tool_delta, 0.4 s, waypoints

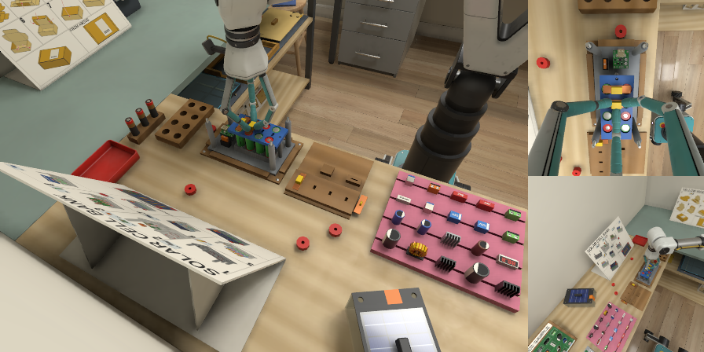R -58 497 526, -1 100 0, 85 1 52, 12, tips 0 -14 198, 13 9 198, -6 4 197. Base. Camera 1409, -5 79 61, 100 7 0

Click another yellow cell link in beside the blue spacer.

R499501498499500500488t500505499i492494499m503498499 B500500500
